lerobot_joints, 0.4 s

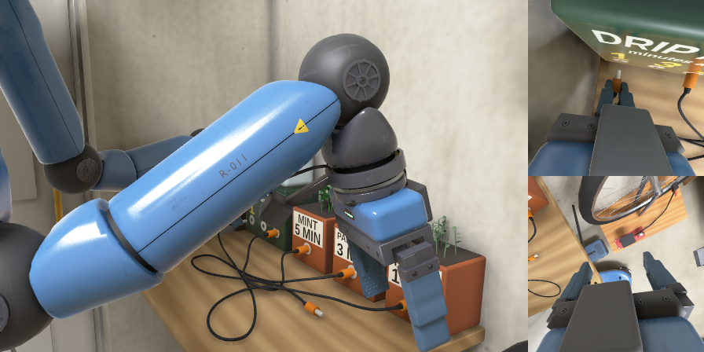R joints 1 11 114 0 -108 -1, 535 -221 183, 30 0 -95, 0 -100 0, 94. L joints 37 13 85 2 -73 -21, 510 526 48, 35 22 -91, 29 -95 -12, 14. Torso joints 805. Base. Camera 307 -591 396, 24 95 -20, 97 -24 0
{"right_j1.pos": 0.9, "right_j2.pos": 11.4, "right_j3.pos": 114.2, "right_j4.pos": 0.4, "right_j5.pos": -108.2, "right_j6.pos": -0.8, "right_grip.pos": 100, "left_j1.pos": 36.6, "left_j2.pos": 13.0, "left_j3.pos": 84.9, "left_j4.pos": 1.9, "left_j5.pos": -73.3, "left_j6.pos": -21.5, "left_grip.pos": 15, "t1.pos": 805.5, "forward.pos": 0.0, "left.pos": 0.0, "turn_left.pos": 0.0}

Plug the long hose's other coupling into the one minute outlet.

{"right_j1.pos": 0.9, "right_j2.pos": 11.4, "right_j3.pos": 114.2, "right_j4.pos": 0.4, "right_j5.pos": -108.2, "right_j6.pos": -0.8, "right_grip.pos": 100, "left_j1.pos": 36.4, "left_j2.pos": 13.2, "left_j3.pos": 84.6, "left_j4.pos": 1.7, "left_j5.pos": -73.2, "left_j6.pos": -21.2, "left_grip.pos": 0, "t1.pos": 805.5, "forward.pos": -0.1, "left.pos": 0.0, "turn_left.pos": 0.0}
